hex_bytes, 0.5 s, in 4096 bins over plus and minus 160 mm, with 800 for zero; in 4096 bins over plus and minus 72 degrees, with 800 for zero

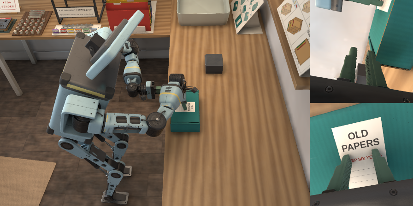R 80 1415 1222, 22 98 -2, -7 0 -100, 35. L -23 1400 1335, 100 -1 -8, 1 100 1, 16. Base. Camera 2265, -5 75 66, 100 7 0

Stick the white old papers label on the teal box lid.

68880369E800800800ACF800800800800800800DA6800800800
